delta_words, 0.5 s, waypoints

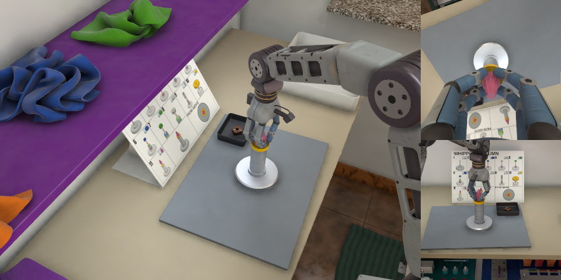R 139 805 814, 0 100 -1, -65 0 -76, 9, tips 19 -13 146, 18 12 146, -18 13 146, -18 -11 145. Base. Camera 1821, 0 71 71, 100 1 0

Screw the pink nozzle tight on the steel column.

R up 1 cw 69 close 9t500511495i500487494m500486494r500512495 B500500500
